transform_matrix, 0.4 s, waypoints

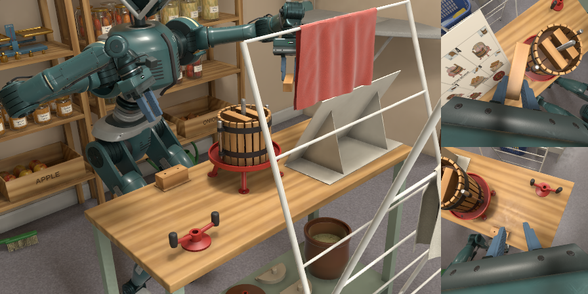R 340 -327 281, 40 11 -91, 26 -97 0, 36. L 547 103 293, 14 -39 -91, -93 -36 1, 27. Base. Camera 1204 -1293 768, -51 75 -42, 84 54 -5
right matrix: 0.879 0.256 0.403 0.340 0.232 -0.967 0.108 -0.327 0.417 -0.002 -0.909 0.281; gripper: 0.036
left matrix: 0.328 -0.934 0.142 0.547 -0.850 -0.358 -0.387 0.103 0.412 0.006 -0.911 0.293; gripper: 0.027
base: 0.000 0.000 0.000

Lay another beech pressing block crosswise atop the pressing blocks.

right matrix: 0.879 0.256 0.403 0.340 0.232 -0.967 0.109 -0.327 0.417 -0.002 -0.909 0.281
left matrix: -0.110 -0.992 -0.057 0.524 -0.904 0.124 -0.410 -0.012 0.413 0.007 -0.910 0.295; gripper: 0.000
